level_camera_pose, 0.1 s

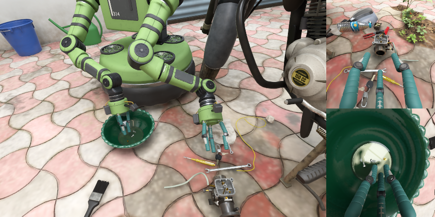R -212 591 544, 13 89 -43, -1 -43 -90, 18. L 145 514 374, 3 46 -89, -85 -45 -27, 57. Camera 631, -5 65 76, 100 7 0
R447648386513589457499457410018 L536629344503546411415455473057

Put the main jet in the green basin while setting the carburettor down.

R446638388513589457499457410018
